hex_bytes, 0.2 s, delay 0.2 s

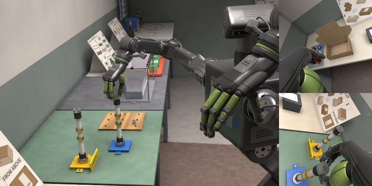R -121 513 1351, 1 100 0, -71 1 -70, 22, tips 11 28 124, 25 66 125, 6 65 125, -10 40 59, -21 39 54. L 170 301 618, 0 100 0, 96 0 27, 96, tips 15 12 123, 21 -106 124, 4 -106 125, -13 -107 122, -28 -104 102. Base. Camera 757, -2 35 94, 100 5 0

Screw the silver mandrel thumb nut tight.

7FF7FF7FF8097F691CECC8008008008008008008008008008018027F28008008007FB803801800800800000800800800800800800800800800800800800800800800800800800
